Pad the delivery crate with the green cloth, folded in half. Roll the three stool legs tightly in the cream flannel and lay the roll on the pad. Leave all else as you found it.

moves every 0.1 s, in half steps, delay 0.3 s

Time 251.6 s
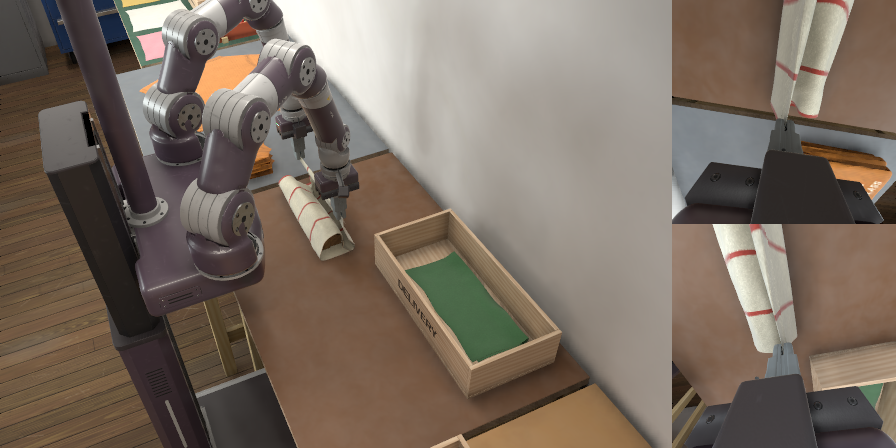C541 R481754543501600500593499537002e465635514 L454754610500600500407500462002e439631592

R457536478 L457534483
R470538484 L471542486500502500500
R481534488 L484546491
R490524494 L491546496
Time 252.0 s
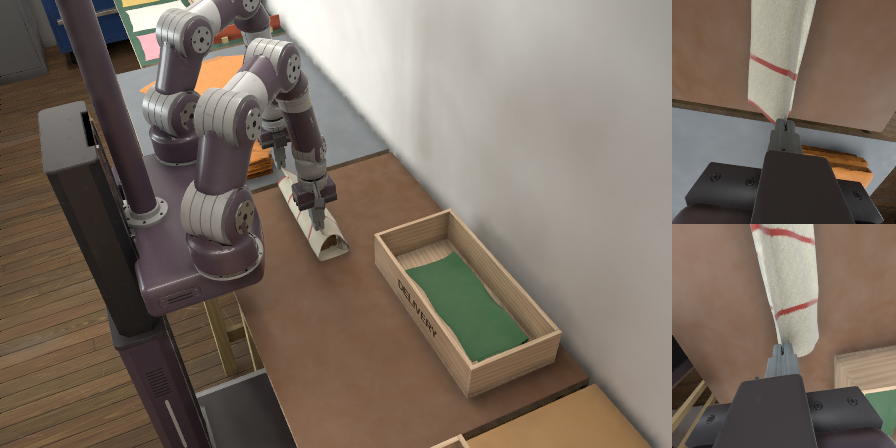C541 R469760538500600500593500537002e460637516 L442760605500600500407500462002e435634595

R496514494 L496544498
R498510495 L498544499
R498508495500500500510 L498540499502500501510e510542513
R494506493500500500509 L496524498503500499509e506526511
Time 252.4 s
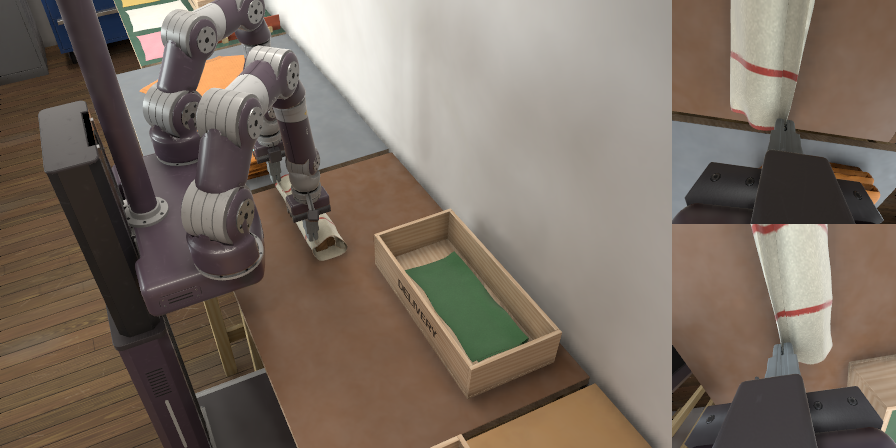C541 R467765537500600500593500537002e459641518 L440771604500600499407500463002e437644599

R491502494500500500510 L493508497503500499510e500508506
R488498493 L488498493e495500502
R488500493500500500508 L488496493500500500517e495500502
R486508492 L490496494e496498500
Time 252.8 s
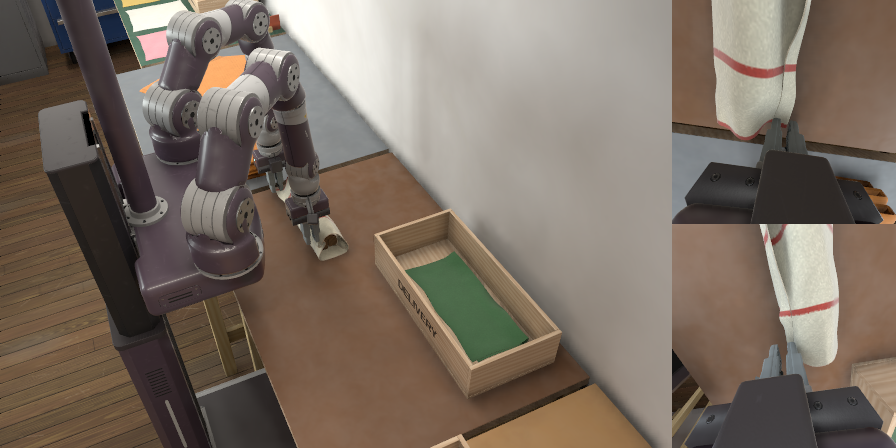C541 R466767537500600500593500537020e459642519 L439777604500600500407500463011e437650601

R486518492500500500504 L491496494500500500503e496498500
R486526492 L491494494e496496498
R485532494500500500503 L493492495500500500504e497494501
R483534493 L493492495
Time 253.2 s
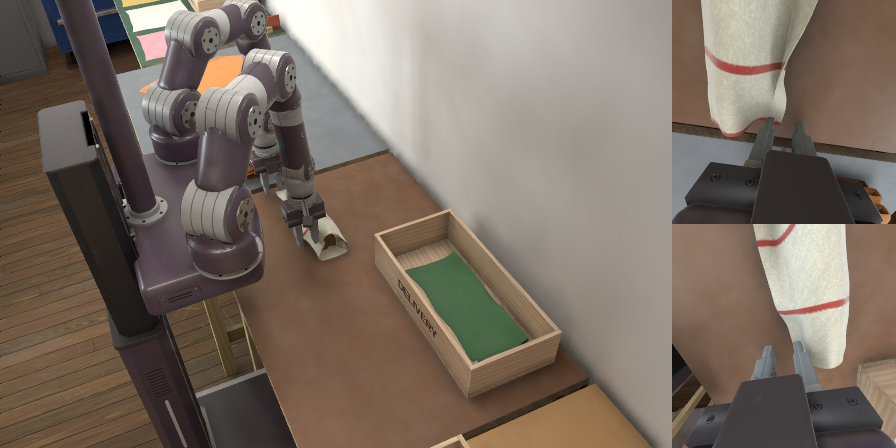C541 R463769536500600500593500537032e458643520 L437776603500600500407500463031e436649601

R483530493 L494492498
R490518494
hold
hold
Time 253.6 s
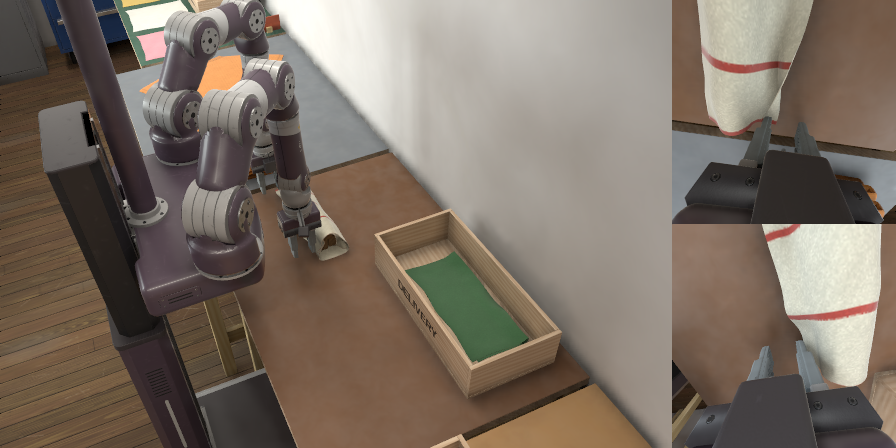C541 R460776535500600499593500537035e456650522 L436775603500600500407500463035e435648601

hold
L499498497
hold
R497482497502500501507 L497482497500500500506
R495450496 L495454496
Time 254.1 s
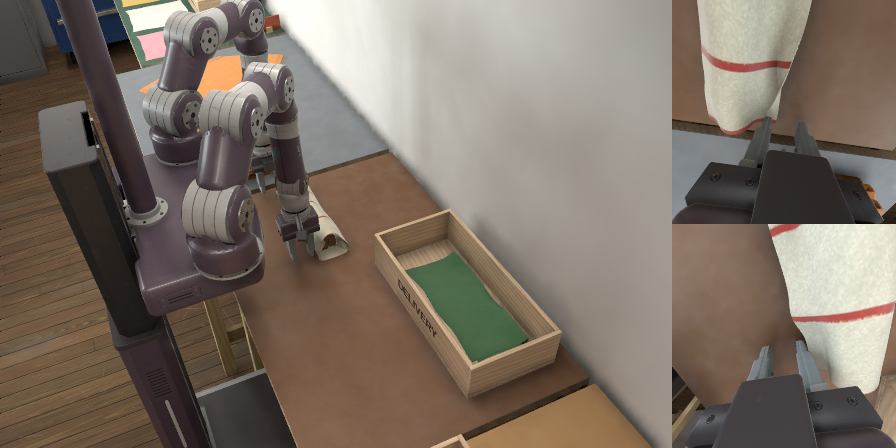C541 R460777534500600500593500537035e456650522 L435775603500600500407500463035e435648601

R497430497500500500507 L495436496502500501508
R498428499 L500434496
R507438509500500500513 L511442500500500500513
R521450524 L523456503
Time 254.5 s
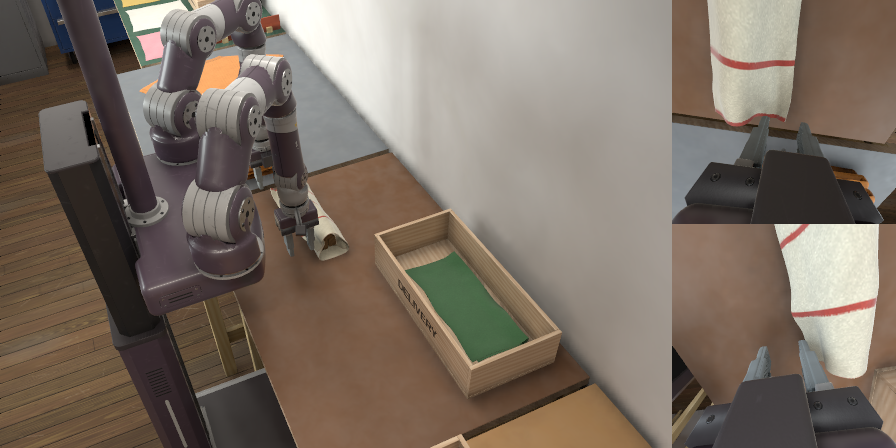C541 R459768534500600500593500537049e455642519 L435767603500600500407500463049e433640598

R532464537498500499516 L536468508498500499516
R542476550 L547478511
R547484554500500500516 L555484514500500500516
R549486554 L558486513
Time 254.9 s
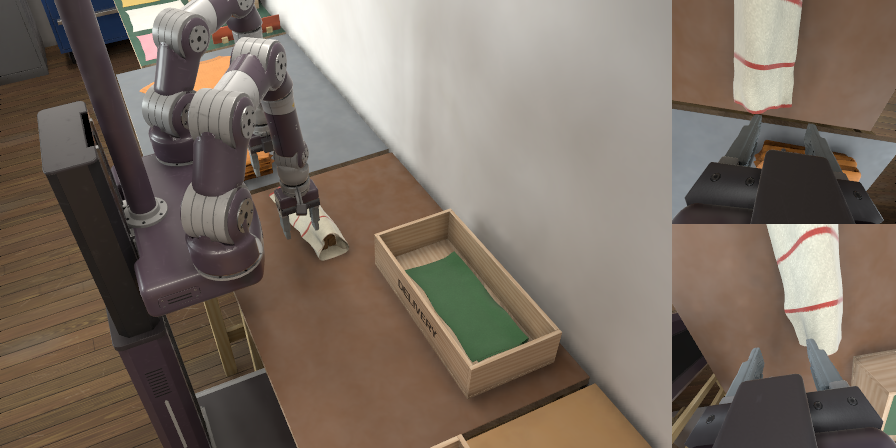C541 R463757539500600500593500537078e455634516 L439757603500600500407500463078e433631594

R537488541 L544488509
R516494519 L519492501500500500500
R501498503
hold
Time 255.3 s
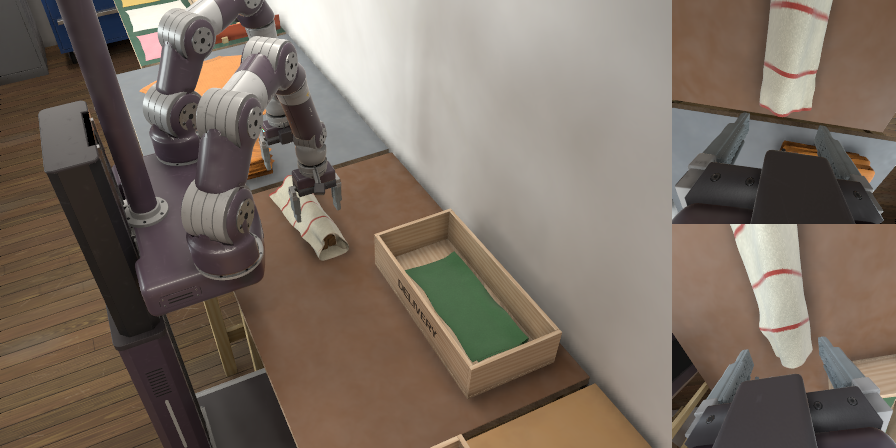C541 R473754551500600500593500537094e460636518 L451754606500600500407500463094e439630591

hold
R501524498 L499524502
R503550499 L498550504
R503558499 L498558504
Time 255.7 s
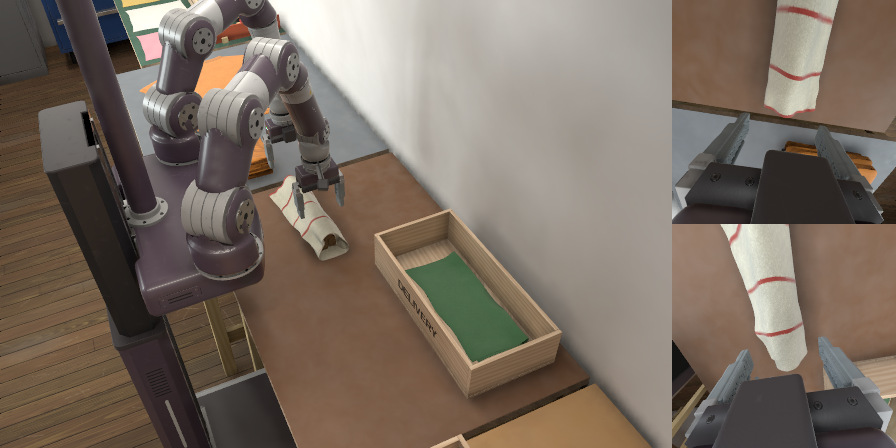C541 R473754551500600500593500537094e460636518 L451754606500600500407500463094e439629591

R503554499 L498554499
R499552497 L499550497
R497548497 L499548497
R499544497 L499542497
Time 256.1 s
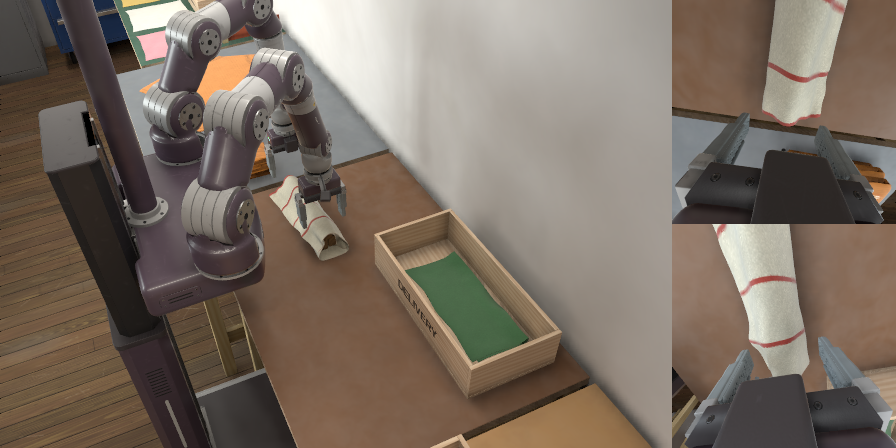C541 R474766552500600500593500537094e462646522 L451766608500600500407500463094e442640596

R501538498 L499536497
R499532497 L499528497
R498524499 L499520497
R499512497 L499510497
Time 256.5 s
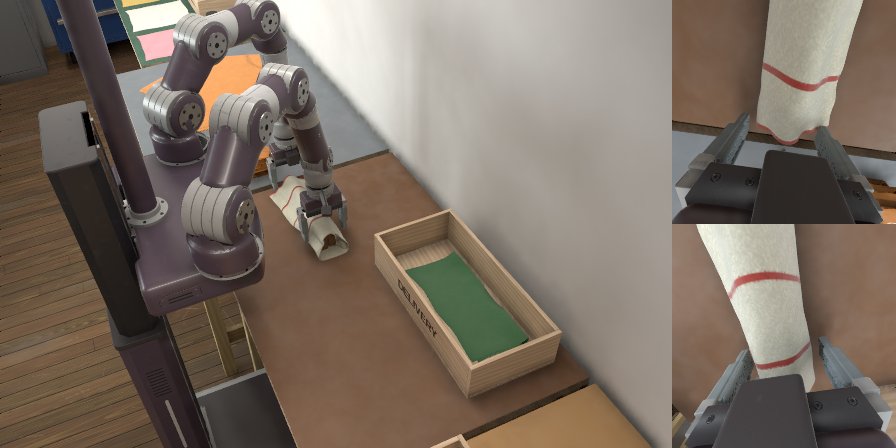C541 R474776551500600500593500537094e463654525 L451776608500600500407500463094e445649599

hold
hold
R499498497500500500491 L499496497500500500496
L500498500
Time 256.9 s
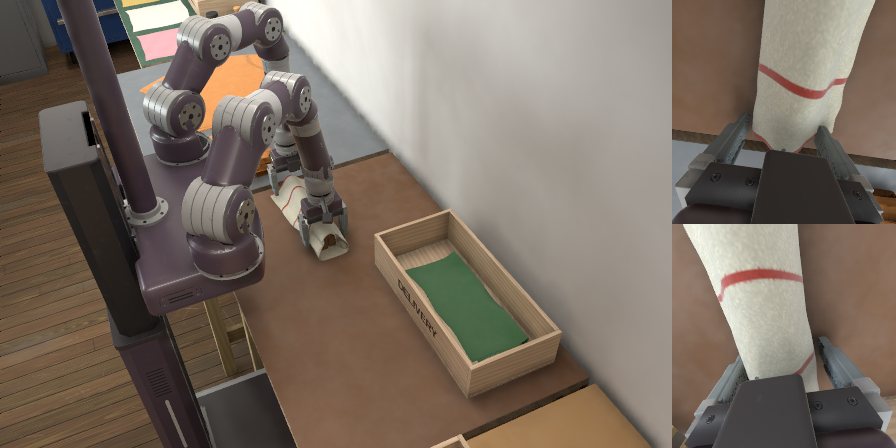C541 R474779551500600500593500537094e463657526 L451779607500600500407500463094e445652599

R498500499
hold
L499498497
R499498497500500500492 L499498497500500500496
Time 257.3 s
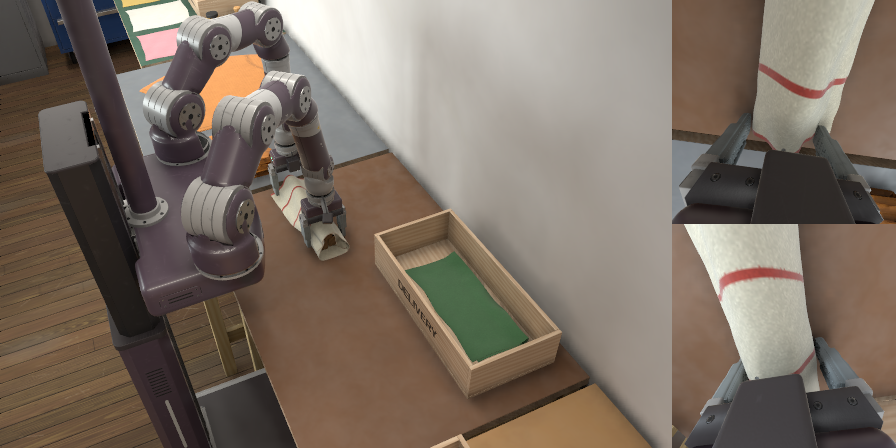C541 R474780552500600500593500537085e463658526 L451779608500600500407500463090e445652600

hold
L499500497
hold
R499500497
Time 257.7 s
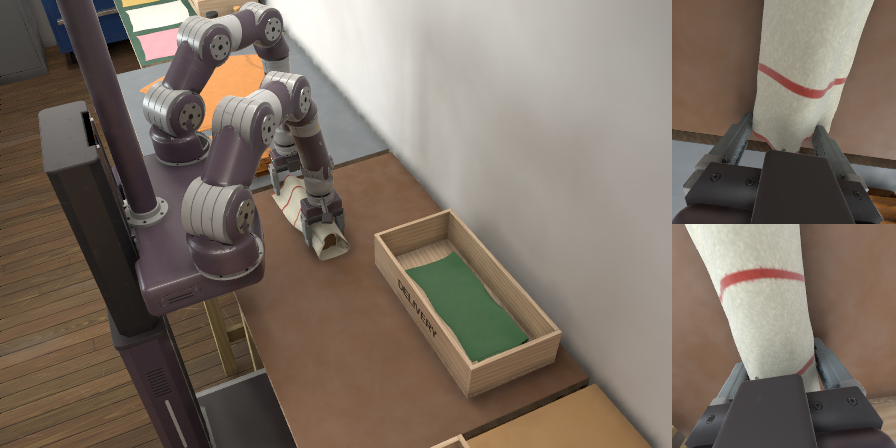C541 R474780552500600500593500537077e463658526 L451779608500600500407500463086e445652600

hold
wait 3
R499498497500500500497
R499498497500500500508
R501498498500500500497
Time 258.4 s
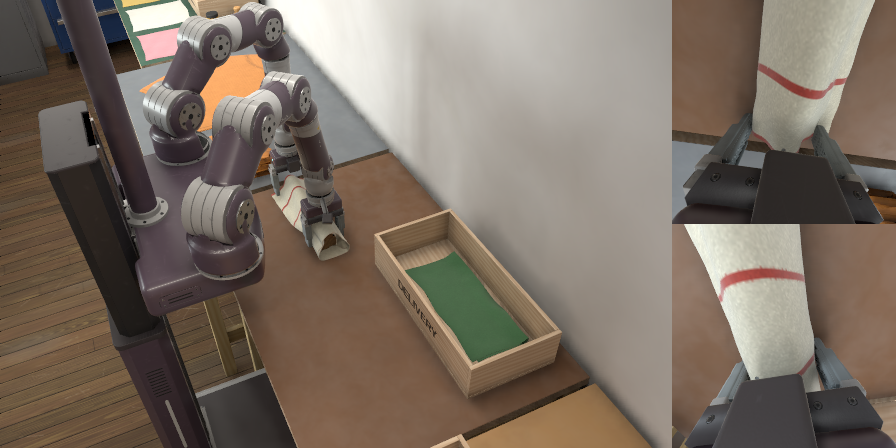C541 R474780552500600500593500537077e463658526 L451779607500600500407500463086e445653600

hold
hold
hold
hold
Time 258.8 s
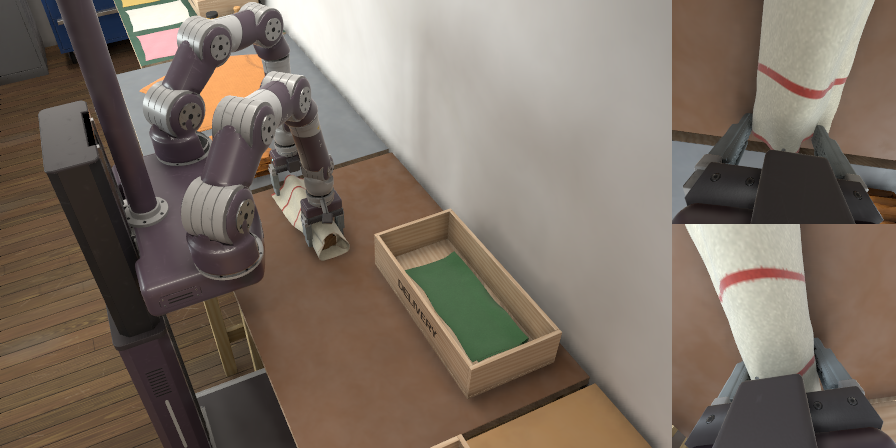C541 R474780552500600500593500538073e463658526 L451779607500600500407500463086e445653600

R499500497500500500497
R499500497501500498508
R499502497500500500508
R499502497500500500500
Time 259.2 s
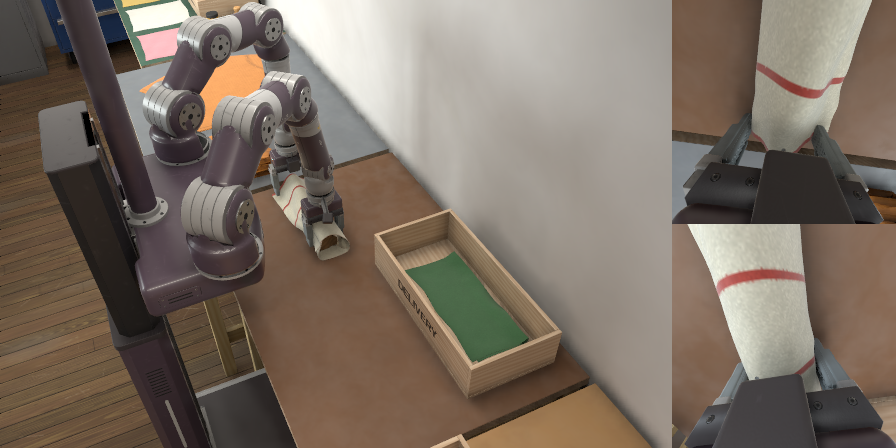C541 R474779552500600500593500538071e463658526 L451779607500600500407500463086e445653600

hold
hold
hold
hold
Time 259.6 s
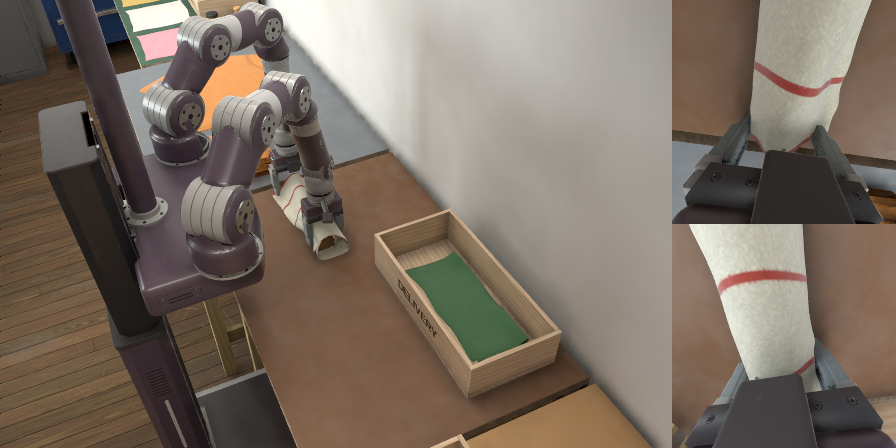C541 R474779552500600500593500538072e463657526 L451779607500600500407500463086e445653600

L499498497500500500490
L499498497500500500490
L500498496500500500490
L498498495502500501490
L498498495503500499490
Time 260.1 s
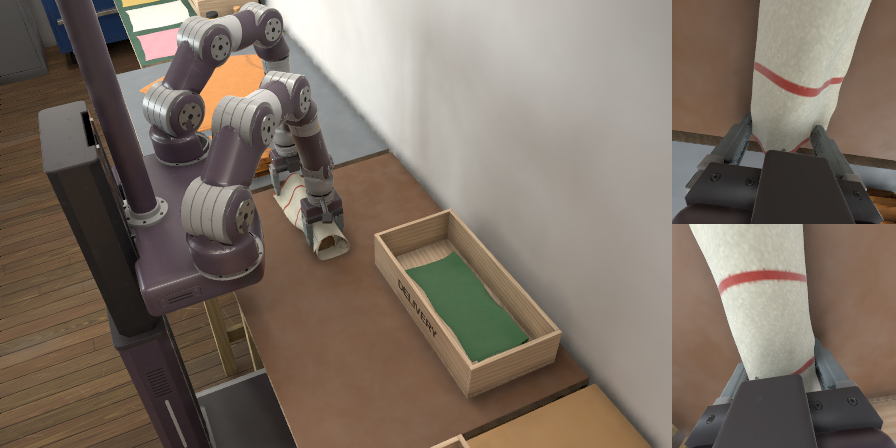C541 R474779552500600500593500538072e463657526 L451779607500600500407500463076e445653600

L498498495500500500490
L500496496500500500490
L499498497500500500490
L497498497500500500490
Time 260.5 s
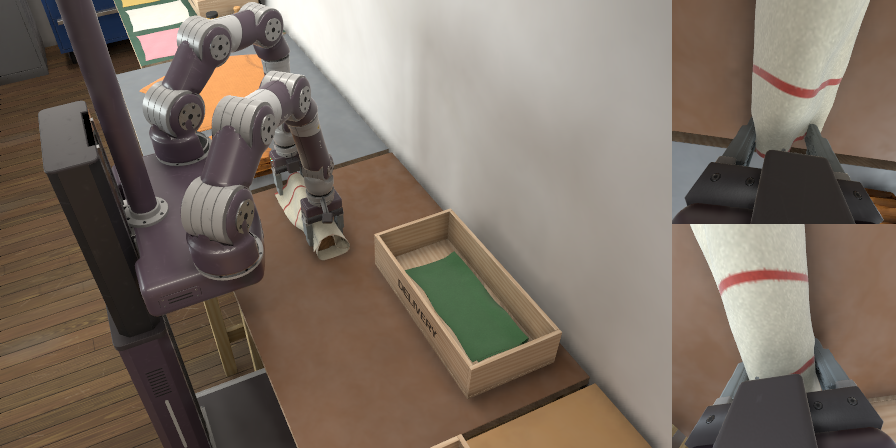C541 R474779552500600500593500538071e463657526 L451779607500600500407500463056e445653599

L498498495500500500490
L500498496500500500490
L500498496500500500490
L499498497500500500490
